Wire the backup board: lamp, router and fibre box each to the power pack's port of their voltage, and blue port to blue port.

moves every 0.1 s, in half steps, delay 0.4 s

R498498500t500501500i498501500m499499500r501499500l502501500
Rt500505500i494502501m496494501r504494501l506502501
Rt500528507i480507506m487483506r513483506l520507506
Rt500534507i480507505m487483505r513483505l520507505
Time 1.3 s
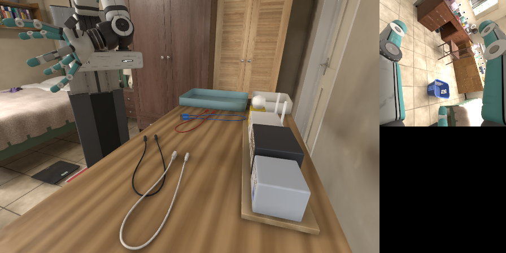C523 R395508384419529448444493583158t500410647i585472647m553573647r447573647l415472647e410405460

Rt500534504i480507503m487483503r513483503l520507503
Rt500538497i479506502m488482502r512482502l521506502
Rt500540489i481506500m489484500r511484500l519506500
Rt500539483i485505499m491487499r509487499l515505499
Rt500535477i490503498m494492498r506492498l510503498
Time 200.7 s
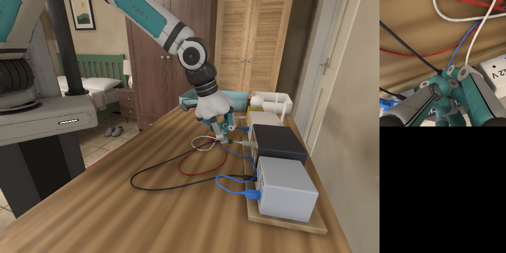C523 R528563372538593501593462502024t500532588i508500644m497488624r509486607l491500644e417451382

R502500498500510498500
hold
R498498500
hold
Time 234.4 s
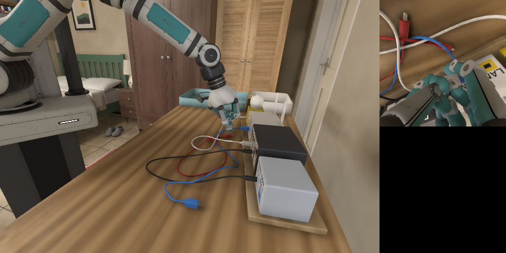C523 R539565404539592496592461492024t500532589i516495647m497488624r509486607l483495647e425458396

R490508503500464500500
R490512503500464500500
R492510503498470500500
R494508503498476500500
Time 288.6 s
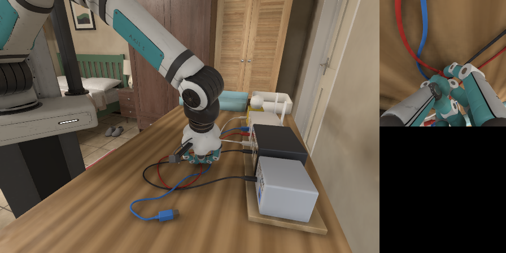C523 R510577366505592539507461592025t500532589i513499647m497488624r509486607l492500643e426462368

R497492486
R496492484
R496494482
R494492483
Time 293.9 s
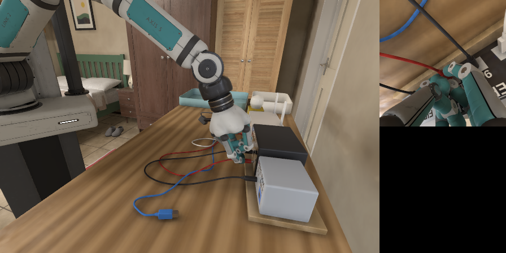C523 R536569356540591490588459477025t500532589i513497647m497488624r509487607l492498644e425459378

R502494496
R501500492
R502502500
R503496508
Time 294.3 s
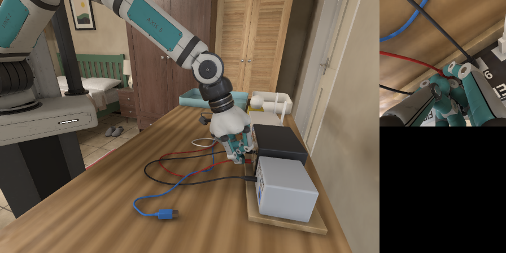C523 R537569356540591490588459477024t500532588i513497647m497488624r509487607l493498644e426459378

R502492502
R501492492
R502498496
R502502504
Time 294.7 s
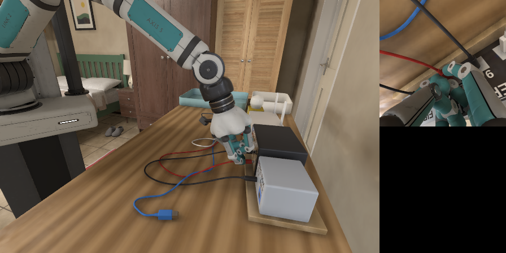C523 R537570356540591490588459477024t500532589i513496647m497488624r509487607l493498644e426459377

R502496504
R502490500
R504492498
R504498498
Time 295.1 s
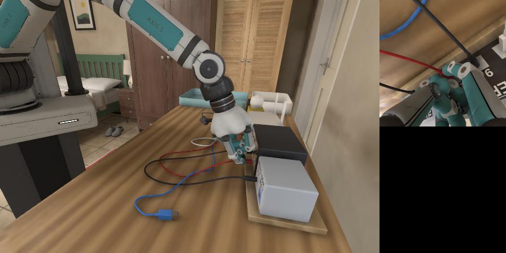C523 R537569356540591490588459477024t500532588i513496647m497488624r509487607l493498644e426459377

hold
hold
hold
hold
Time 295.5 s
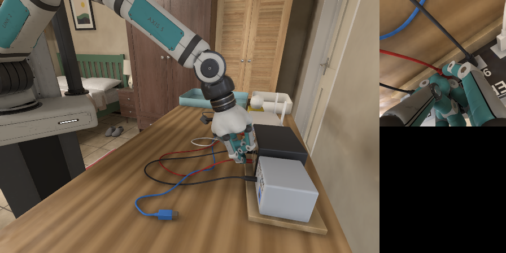C523 R538569356539591490588459477024t500532588i513495647m497488624r509487607l493497644e426459378

hold
R504494500
R504490500
R504492498
R503498494
R504500496
R504496500
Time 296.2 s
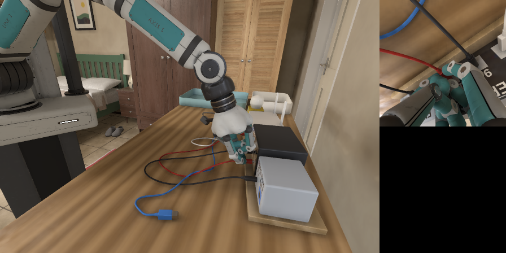C523 R538569356539591490588459477024t500532588i513495647m497488624r509487607l493496644e426460378

R504494502
hold
hold
Ri505499500l495498500
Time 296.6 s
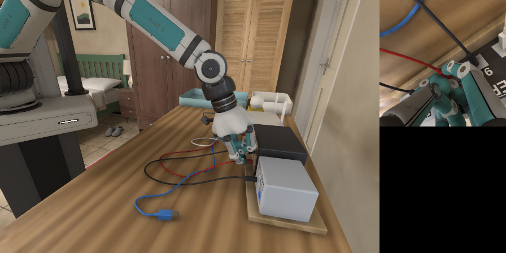C523 R538569355539591490588459477024t500532589i512494647m497488624r509487607l492496644e427460377

Ri508497500l492497500
Ri508497500l492497500
Ri506498501l492497500
Ri500501501l495499502
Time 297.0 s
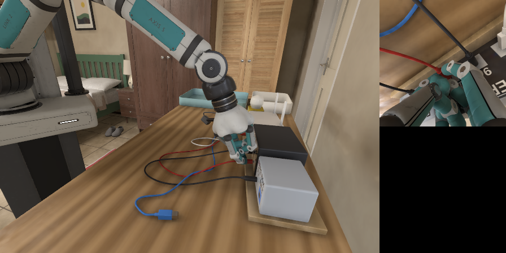C523 R538569355539591490588459477024t500532588i512494647m497488624r509487607l492497644e427460377

Ri498502500l498500502
Ri497503499l500501502
Rl501501501
Ri499501500
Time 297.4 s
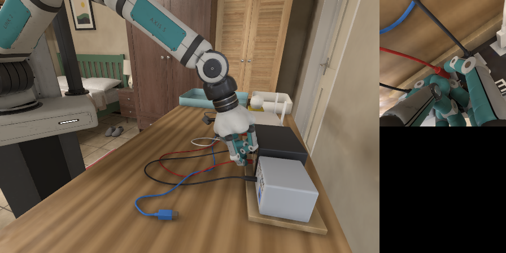C523 R539569355540591490588459477024t500532588i519491647m497488624r509487607l484494644e427460377

hold
hold
R486498503500500496500
R475500507499498490500
R475504507497496486500
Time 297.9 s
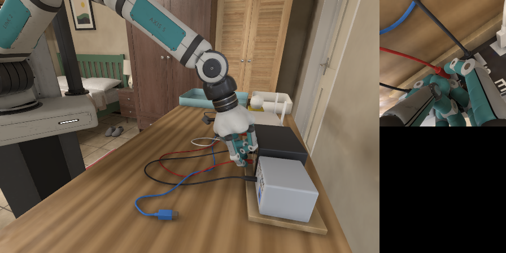C523 R539569355540591490588459477024t500532588i517494647m497488624r509487607l483494646e427460377

R480508504496496484500
R490508501497496486500
R496506500497498490500
hold
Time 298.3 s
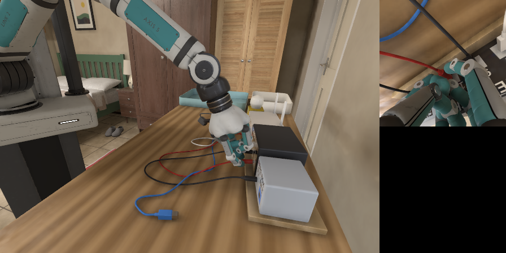C523 R536569356544589489586455478024t500532589i517494647m497488624r509487607l483494646e424458378

hold
hold
Ri492503499l508503499
Ri486505494l513505495
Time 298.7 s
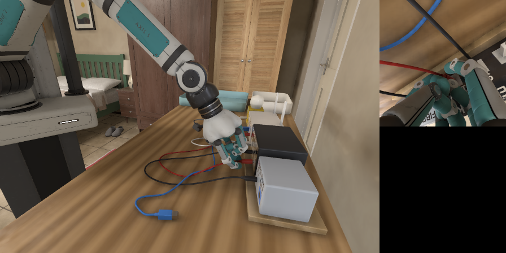C523 R535571356551585488583447481024t500532589i517494647m497488624r509486607l483494646e422456378

Ri485505493l513505494
Ri485505491l514505492
Ri484505488l515504490
Ri484504488
hold
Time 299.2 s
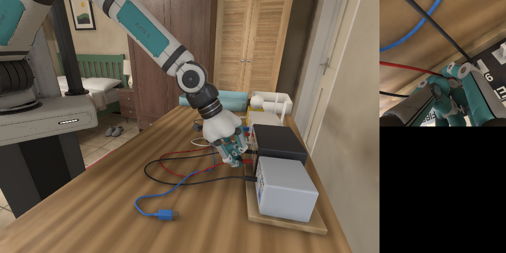C523 R535571356552585488583447481024t500532589i509497645m497488624r509487607l490497644e422456378

Rl514502491
hold
hold
R500492500
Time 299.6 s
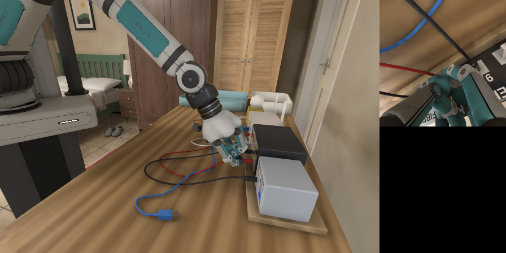C523 R535571356552585488583447481024t500532589i508499644m497488624r509486607l491499643e422456378

R502490498
R506494497
R508500497
R508494501
R506486501
R506490495
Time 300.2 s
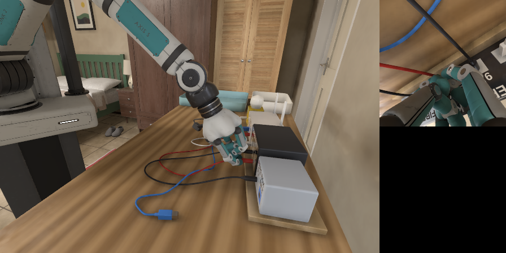C523 R535570356551585488583447481025t500532589i508498644m497488624r509487607l491499643e422455378

R503500490
R506502497
R509496507
R506492501
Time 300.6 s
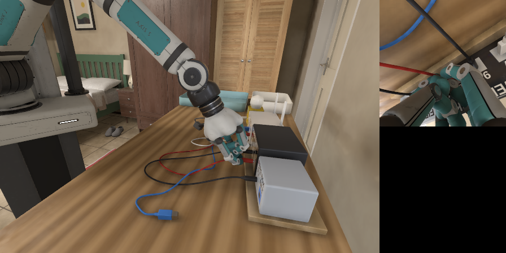C523 R535570356551585488583447481024t500532588i508497644m497488624r509487607l491497644e422456378

R503492490
R503498494
R506504503
R506500503
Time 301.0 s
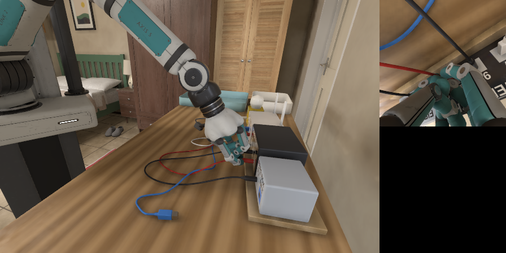C523 R536570357551585488583447481024t500532589i508496644m497488624r509487607l491496644e423456378

R506494497
hold
hold
hold
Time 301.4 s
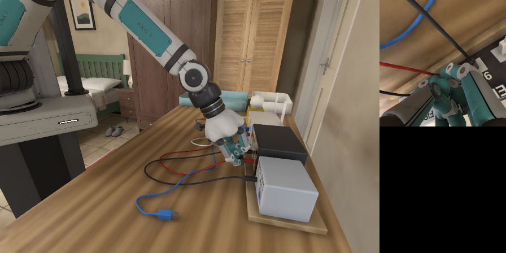C523 R536571356551585488583447481024t500532588i508496643m497488624r509487607l491496644e423456378

R504500498
R504502500
R504496502
R504488502
R504492496
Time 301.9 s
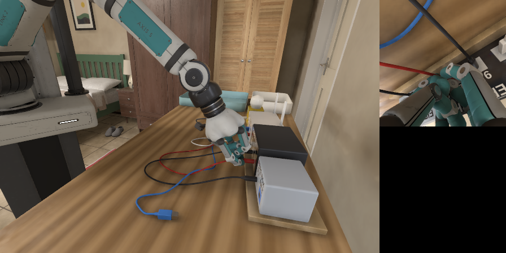C523 R536570356551585488583447481024t500532588i508496643m497488624r509487607l491496644e423456378

R503500490
R504500498
R505496508
R502494504
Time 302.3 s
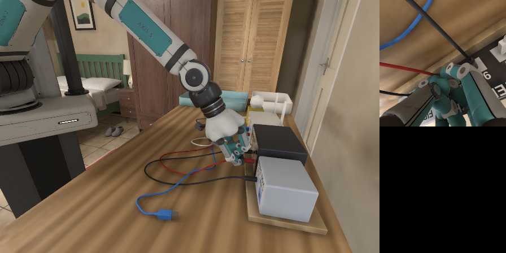C523 R536570356551585488583448481024t500532589i508496643m497488624r509486607l491496644e423456378

R496496496
hold
hold
R498496498
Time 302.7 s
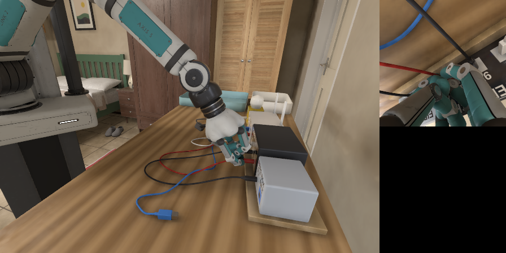C523 R537570356551585488583447481024t500532588i508496643m497488624r509487607l491496644e423456378

hold
Ri501499498l497499499
Ri508497500l492497500
Ri508497500l492497500
Ri508497500l492497500
Ri506498501l495498501
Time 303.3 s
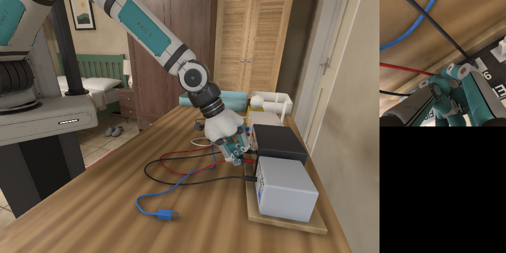C523 R536570356552585488583447481024t500532588i508498643m497488624r509487607l491498643e423456378

Ri502499503l498499503
Ri500500503l500500503
hold
hold
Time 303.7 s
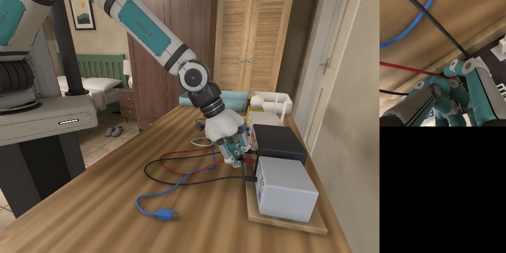C523 R536570356552585488583447481024t500532588i516495643m497488624r509487607l484495643e423456378

Ri499500501l501500501
hold
hold
R496492500
